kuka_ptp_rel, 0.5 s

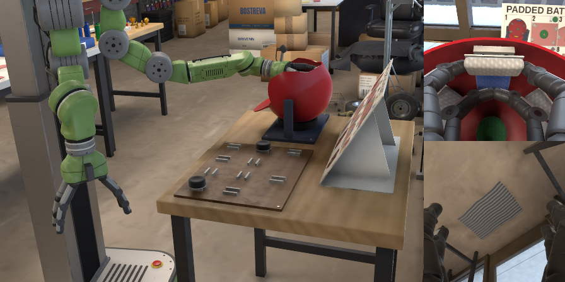R joints 63 -19 71 61 120 148 18, 260 -550 95, 0 0 -100, 78 63 0, 126, tips 18 -74 147, 18 74 147, -18 74 147, -18 -74 147. L joints 18 -8 52 51 74 -38 34, 727 284 179, 97 -19 -17, -19 -98 1, 63, tips 18 38 146, 18 -40 146, -18 -5 139, -18 5 139. Torso joints 680. Base. Camera 730 -1446 629, -20 91 -36, 98 19 -6

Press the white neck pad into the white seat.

R: PTP_REL {A1 -0.10, A2 0.17, A3 -0.14, A4 -0.09, A5 0.00, A6 -0.05, A7 0.13}
L: PTP_REL {A1 -0.72, A2 2.39, A3 -0.17, A4 -1.92, A5 -1.20, A6 0.58, A7 0.99}
L: GRIP(47.9)
SET_base({forward 0.0, left 0.1, turn_left 0.05})
